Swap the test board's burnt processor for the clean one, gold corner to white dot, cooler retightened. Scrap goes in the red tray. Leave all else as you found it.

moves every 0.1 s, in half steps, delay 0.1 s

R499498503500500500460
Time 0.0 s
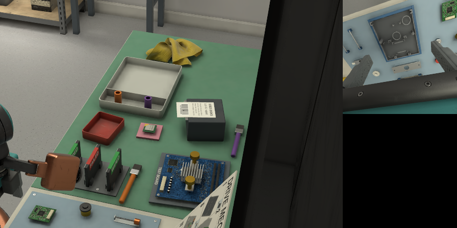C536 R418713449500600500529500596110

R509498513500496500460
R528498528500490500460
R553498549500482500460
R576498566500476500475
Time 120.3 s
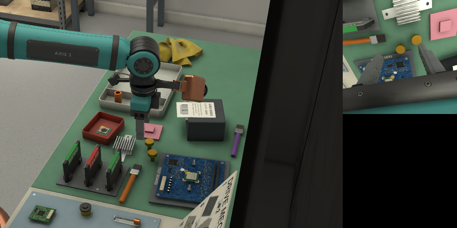C536 R482735552500600499516501599067

R442580540
R468580521
R485560510
R492534502
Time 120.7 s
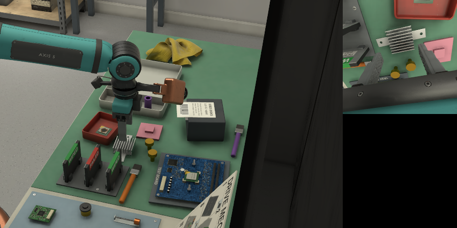C536 R474747559500600499516501599067

hold
hold
hold
hold
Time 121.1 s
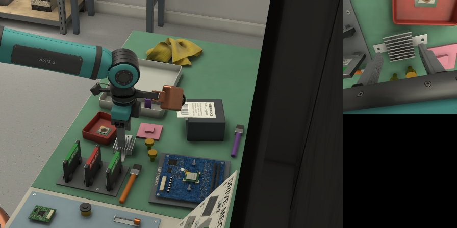C536 R473750559500600500516500599067

R497514499
R497530499
R497542499
R499542498
R499528498
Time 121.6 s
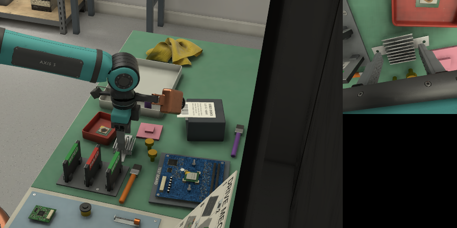C536 R473755559500600500516500599067

hold
R497504499
R497498499502500499460
R497498499502500499460
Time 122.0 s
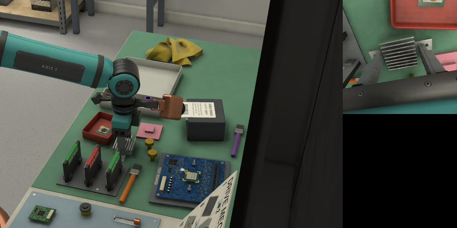C536 R473758559500600500516500599067

R497496499500502500460
R497498499500500500490
R497498499500500500490
R497498499500500500490
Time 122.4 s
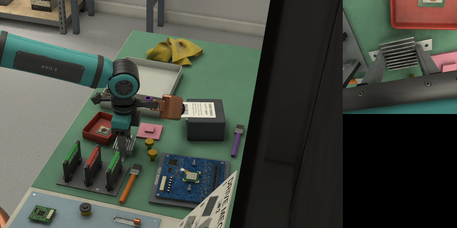C536 R473758559500600500516500599056

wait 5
R497476499
R499454498
R501416497
R504390495
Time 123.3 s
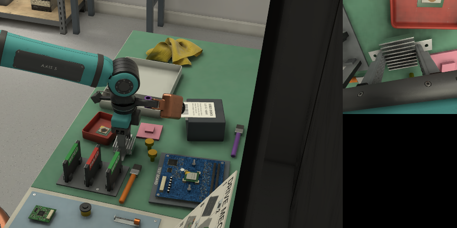C536 R473754559499600500516500599056

R516378487
R532384474
R561416454
R588452435
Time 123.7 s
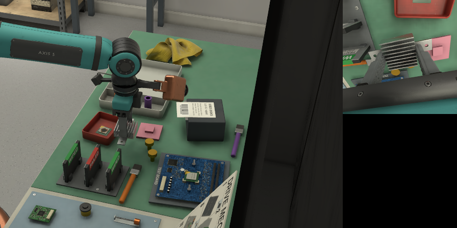C536 R476737557500600500516500599056

R605480421
R612494417
R613498415
R614500416499498498500
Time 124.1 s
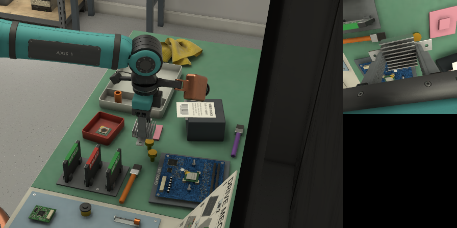C536 R492733546499600500516500599056

R615510414
R611520416
R604540422
R589558432
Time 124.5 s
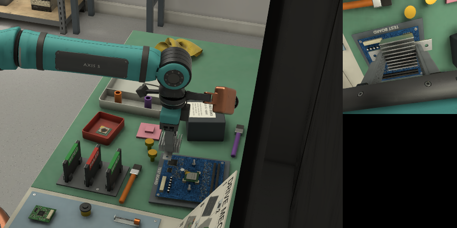C536 R508735534499600500515500599056

R563564453
R537560471
R516538487
R504520495
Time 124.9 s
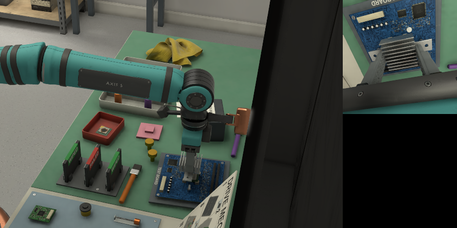C536 R520745525499600500515500599056

R499506498
hold
hold
hold
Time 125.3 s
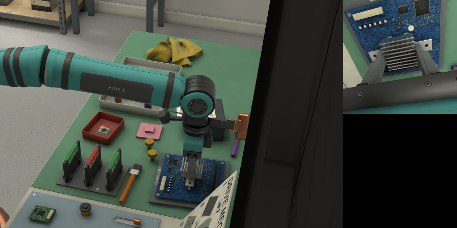C536 R521747525500600500515500599056

R497498499
R497500499
R497504499
R498504501
R498506501
R498504501
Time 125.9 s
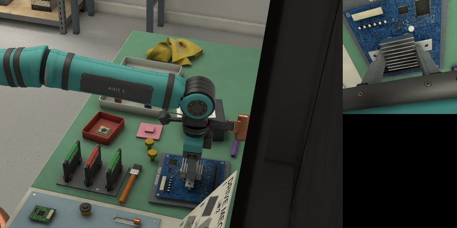C536 R521748525500600500515500599056

R497504499
R497504499
R496504497
R498504496
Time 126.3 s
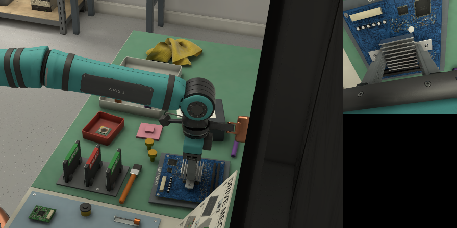C536 R521749525500600500515500599056

R498504496
R499506498
R498506501
R498506501
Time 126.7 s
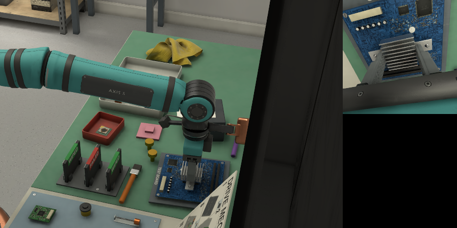C536 R521751525500600500515500599056

hold
R497500499
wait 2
R497498499500500500510
hold
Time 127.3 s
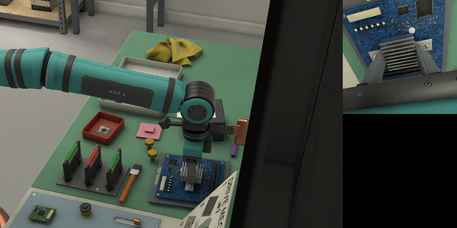C536 R521751525500600500515500599056

hold
hold
R497486499
R497470499
R486456508500482500500
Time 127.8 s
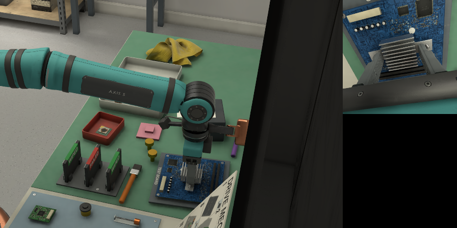C536 R521751525500600500515500599066

R466454525500452500500
R444462544500416500471
R426474557502390499500
R416484563502376499500
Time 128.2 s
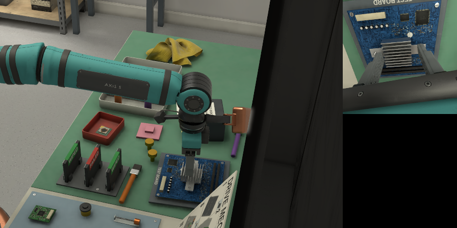C536 R517745528499600500496500600053

R413492567502370499500
R413500567500370500500
R415506566500372500500
R426514557501388502500
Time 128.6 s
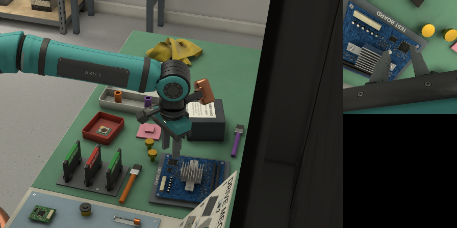C536 R503744539501600499428501569037

R441522543501414502500
R460522528501444502500
R478516514501470502500
hold
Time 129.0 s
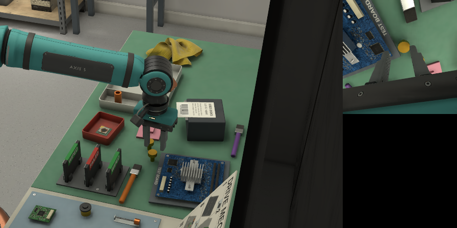C536 R494747546500600499405501530037

hold
hold
hold
R497512499
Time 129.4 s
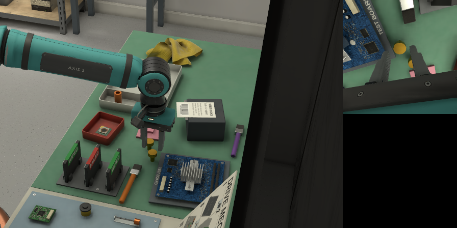C536 R494748547500600500404500527037

R497526499
R497536499
R499536498
R497526499
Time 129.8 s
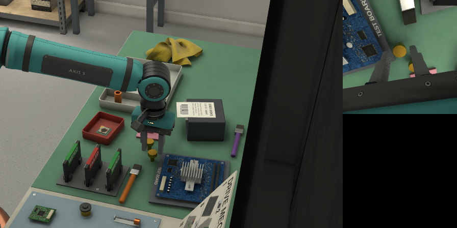C536 R494753547500600500404500527037

hold
hold
R497498499502500499463
hold
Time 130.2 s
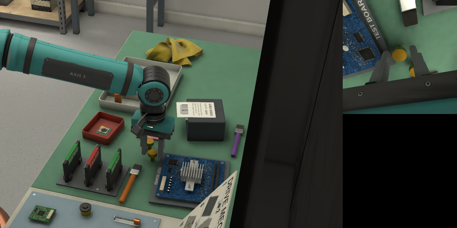C536 R494755547500600500404500527037

R499498498
hold
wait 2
R501478497499498498500
R504456491499490498500
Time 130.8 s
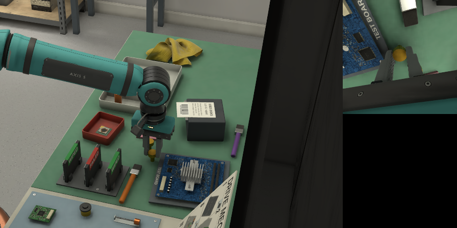C536 R494755547500600500404499527023

R517430473499466498500
R534420448500436500500
R554432423500404500500
R566450406500382500500
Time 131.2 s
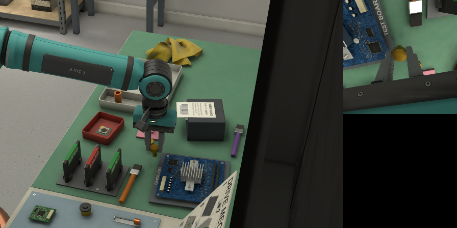C536 R497745542500600500400500507023

R573472395498370501500
R576486392498366501500
R574496392498368501500
R572504398497374499500
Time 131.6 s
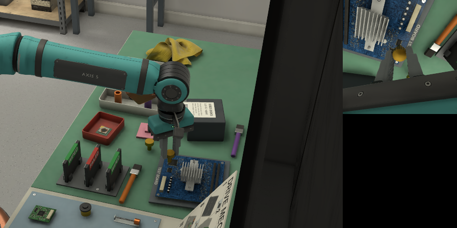C536 R507741529500600501413500450023

R558512417499394498500
R543516436499420498500
R525512462499452498500
hold
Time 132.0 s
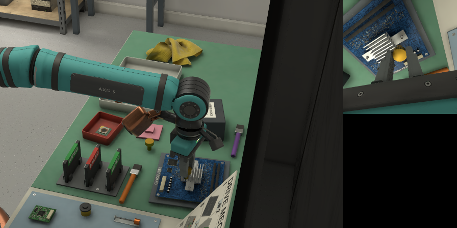C536 R518743514500600501461501408023

hold
hold
hold
hold
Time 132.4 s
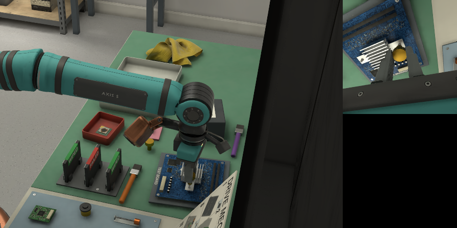C536 R519744513500600500467500406023

R497500499
hold
R497502499
R498502501
R498502501
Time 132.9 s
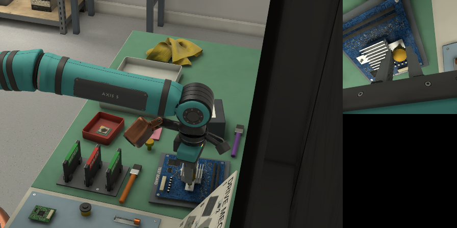C536 R519744513500600500467500406023

R498504501
hold
R497504499
hold
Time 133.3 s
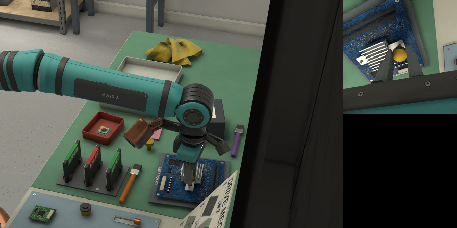C536 R519745513500600500467500406023

R497504499
hold
hold
hold
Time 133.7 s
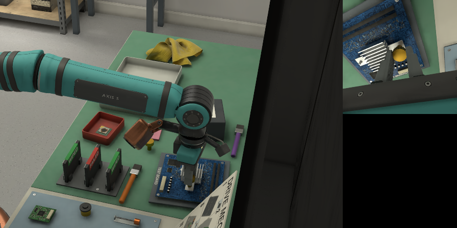C536 R519746513500600500467500406023

R499500498
hold
hold
R498500501
hold
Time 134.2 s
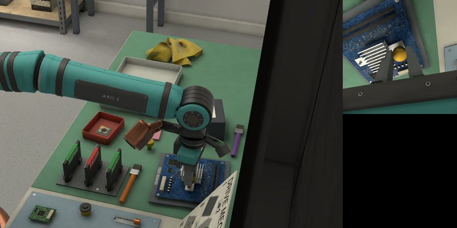C536 R519746513500600500467500406024

R497500499
R497500499
hold
R497500499
R497502499
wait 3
R497502499500544500500
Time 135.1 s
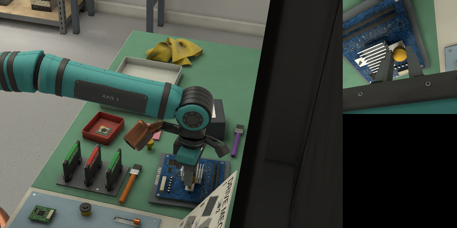C536 R519747513500600500467500406024

R497502499500590500500
R497502499500630500500
R497502499501646502500
R497502499501650502500
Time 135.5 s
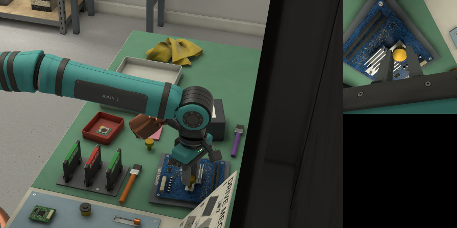C536 R519747513500600500423500436024

R497502499500652500500
R497502499500652500500
R497502499500652500500
R497502499500652500500
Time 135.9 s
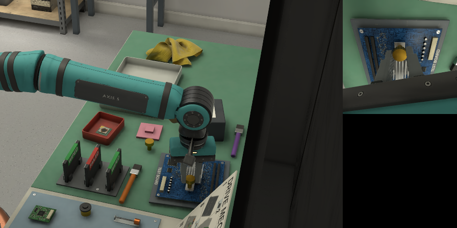C536 R519747513500600500401500512024

R497502499500654500500
R497502499500654500500
R497502499500654500500
R497502499500652500500
